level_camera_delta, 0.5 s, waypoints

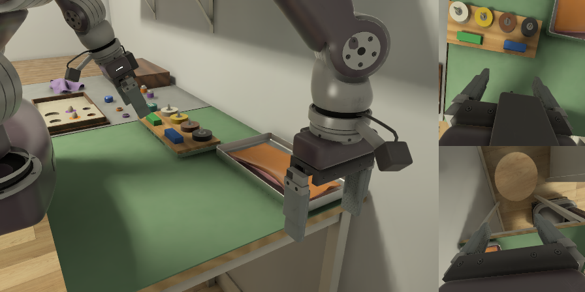R 138 289 392, 0 100 1, -86 1 -51, 94. L -197 268 798, 31 93 20, 50 1 -86, 94. Base. Camera 398, 0 43 90, 100 1 0

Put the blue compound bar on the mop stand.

done
